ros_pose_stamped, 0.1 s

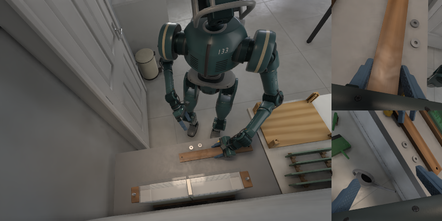R 293 -73 46, 42 60 -68, 83 5 56, 110. L 415 137 22, 29 -57 -77, -89 -45 1, 53. Base. Camera 715 101 1076, -40 -29 -87, -33 93 -16
right_pose: {position: {x: 0.2925, y: -0.0731, z: 0.0459}, orientation: {x: -0.562, y: -0.724, z: -0.399, w: 0.017}}
right_gripper: {position: 0.1100}
left_pose: {position: {x: 0.4151, y: 0.1371, z: 0.0216}, orientation: {x: 0.802, y: -0.491, z: 0.289, w: 0.181}}
left_gripper: {position: 0.0530}
base: {forward: 0.0000, left: 0.0000, turn_left: 0.000}

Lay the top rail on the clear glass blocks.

right_pose: {position: {x: 0.2927, y: -0.0731, z: 0.0462}, orientation: {x: -0.562, y: -0.724, z: -0.399, w: 0.017}}
left_pose: {position: {x: 0.4227, y: 0.1332, z: 0.0698}, orientation: {x: 0.801, y: -0.491, z: 0.291, w: 0.180}}
left_gripper: {position: 0.0415}
base: {forward: 0.0000, left: -0.0001, turn_left: 0.000}
